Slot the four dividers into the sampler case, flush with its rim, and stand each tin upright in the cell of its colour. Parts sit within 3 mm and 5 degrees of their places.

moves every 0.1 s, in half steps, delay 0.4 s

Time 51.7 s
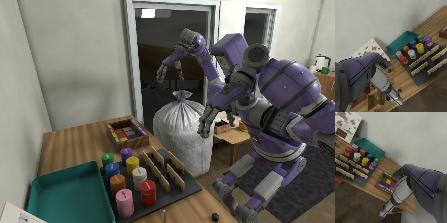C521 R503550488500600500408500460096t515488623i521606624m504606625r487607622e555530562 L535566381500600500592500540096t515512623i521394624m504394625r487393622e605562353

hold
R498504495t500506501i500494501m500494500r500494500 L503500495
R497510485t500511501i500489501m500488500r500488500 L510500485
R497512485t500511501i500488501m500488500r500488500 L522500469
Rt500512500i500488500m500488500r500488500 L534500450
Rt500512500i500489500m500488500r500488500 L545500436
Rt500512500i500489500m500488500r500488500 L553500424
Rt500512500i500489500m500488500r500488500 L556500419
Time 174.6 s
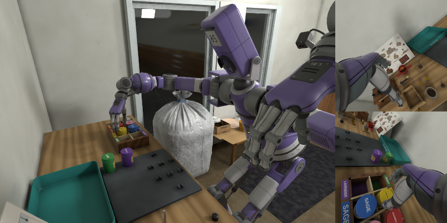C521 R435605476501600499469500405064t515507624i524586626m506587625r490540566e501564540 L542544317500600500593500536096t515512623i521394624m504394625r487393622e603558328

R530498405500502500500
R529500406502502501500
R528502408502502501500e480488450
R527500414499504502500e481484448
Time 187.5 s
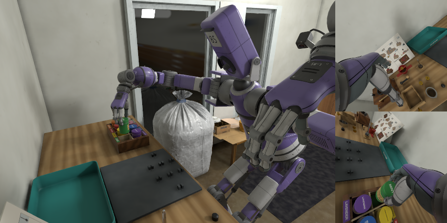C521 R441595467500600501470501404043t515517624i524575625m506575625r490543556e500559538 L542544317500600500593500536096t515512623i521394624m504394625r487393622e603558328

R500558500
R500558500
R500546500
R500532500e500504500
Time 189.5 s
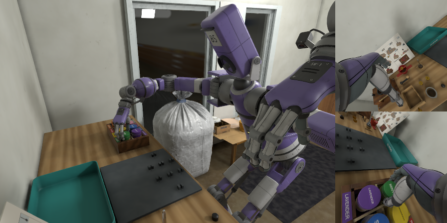C521 R441615467501600501470501405050t515513625i524579626m506578625r490543556e500565539 L542544317500600500593500536096t515512623i521394624m504394625r487393622e603558328

R500472500t500498500i500502500m500502500r500499503
R500448500t500494500i500506500m500506500
R503426499t500490500i500510500m500510500
R514416503t500484500i500516500m500515500
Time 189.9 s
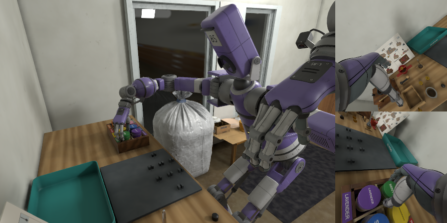C521 R441614467501600501470501405056t515511625i524582626m506583625r490541564e500565539 L542544317500600500593500536096t515512623i521394624m504394625r487393622e603558328

R528408507t500483498i500516499m500517500e511466513 Le499500502
R546412512e522470526
R560418515499498502500i500505499e526474531
R565428515
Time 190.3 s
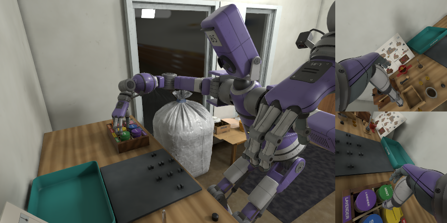C521 R441604467501600501470501405069t515505625i524589626m506590625r490540566e500562539 L542544317500600500593500536096t515512623i521394624m504394625r487393622e603558328

R557442513498500499500
R541458509
R527474506
R512488502
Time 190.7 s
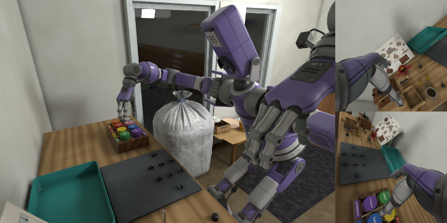C521 R452583470499600500470500405096t515488623i524605625m507606625r490540566e506555546 L542544317500600500593500536096t515512623i521394624m504394625r487393622e604558329

hold
hold
hold
R500500500
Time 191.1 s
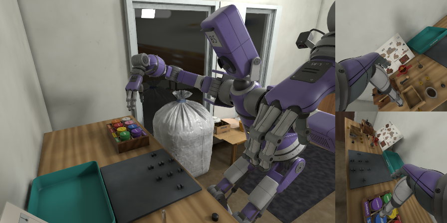C521 R460575472500600500470500405096t515488623i524605625m507606625r490540566e509554548 L542544317500600500593500536096t515512623i521394624m504394625r487393622e604558328

hold
hold
hold
hold
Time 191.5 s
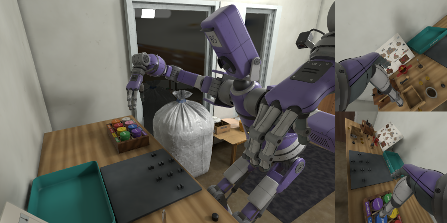C521 R461575472500600500470500405096t515488623i524605625m507606625r490540566e509554548 L542544317500600500593500536096t515512623i521394624m504394625r487393622e604558328

hold
hold
hold
hold
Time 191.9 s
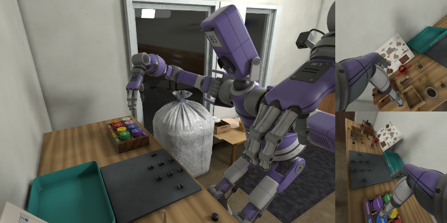C521 R461575472500600500470500405096t515488623i524605625m507606625r490540566e509554548 L542544317500600500593500536096t515512623i521394624m504394625r487393622e604558329

hold
